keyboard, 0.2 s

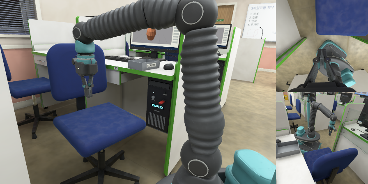R -195 230 638, 1 100 0, 67 -1 74, 0. Camera 954, 1 32 95, 100 -4 0

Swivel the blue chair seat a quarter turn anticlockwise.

> a24 f41 s3 e8
